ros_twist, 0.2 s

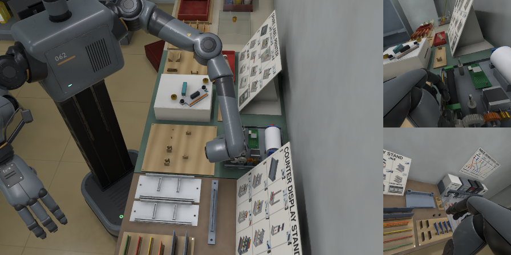R 538 -320 476, 0 0 -100, 100 0 0, 96, tips 17 -13 122, 29 106 123, 6 107 125, -18 107 121. L 519 299 52, 19 29 -94, 85 -52 1, 5, tips 17 -31 107, 25 -62 109, 6 -44 74, -13 -40 66. Base. Camera 1017 -272 1125, -50 39 -77, 65 76 -5

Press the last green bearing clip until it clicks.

right_twist: {linear: {x: 0.000, y: 0.000, z: 0.000}, angular: {x: 0.00, y: 0.00, z: 0.00}}
right_gripper: {position: 0.096}
right_thumb: {thumb_x: 0.000, thumb_y: 0.000, thumb_z: 0.000}
right_index: {index_x: 0.000, index_y: 0.000, index_z: 0.000}
right_middle: {middle_x: 0.000, middle_y: 0.000, middle_z: 0.000}
right_ring: {ring_x: 0.000, ring_y: 0.000, ring_z: 0.000}
left_twist: {linear: {x: -0.004, y: 0.002, z: -0.028}, angular: {x: 0.00, y: 0.00, z: 0.00}}
left_gripper: {position: 0.008}
left_thumb: {thumb_x: 0.000, thumb_y: 0.000, thumb_z: 0.000}
left_index: {index_x: 0.000, index_y: 0.000, index_z: 0.000}
left_middle: {middle_x: 0.000, middle_y: 0.000, middle_z: 0.000}
left_ring: {ring_x: 0.000, ring_y: 0.000, ring_z: 0.000}
cmd_vel: {linear: {x: 0.000, y: 0.000}, angular: {z: 0.00}}
